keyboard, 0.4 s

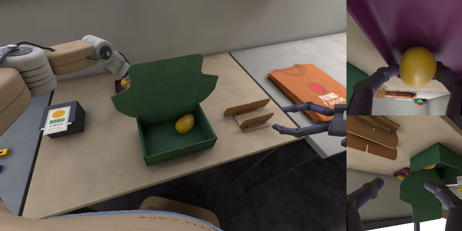R 315 350 258, -60 62 51, -65 0 -76, 63, tips 0 -40 146, 0 40 147. L -66 494 493, 64 76 6, -20 8 98, 49, tips 0 53 148, 0 -12 144. Base. Head 13 52. Camera 525, 0 80 61, 100 0 0

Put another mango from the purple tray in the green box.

L> a3 r34 s2 x15
